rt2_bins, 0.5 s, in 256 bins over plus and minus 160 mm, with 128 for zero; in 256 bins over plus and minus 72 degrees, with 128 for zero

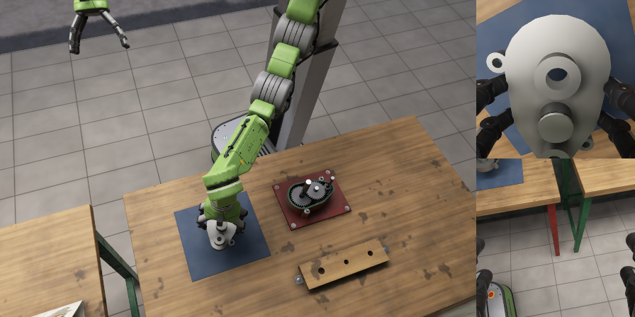R 609 -66 289, 21 71 -67, 95 -32 -4, 126, tips 18 -74 147, 18 74 147, -18 74 147, -18 -74 147. L 506 520 76, 0 0 -100, -81 59 0, 80, tips 19 49 147, 18 -48 147, -18 -46 147, -18 47 147. Base. Camera 672 824 1019, -28 -43 -86, -87 48 5

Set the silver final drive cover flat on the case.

0 128 128 128 128 128 128 0 128 128 128 128 128 128 128 128 128 128 128 128 97 132 152 128 128 155 123 128 128 128 128 128 128 128 128 128 128 128 128 128 128 128
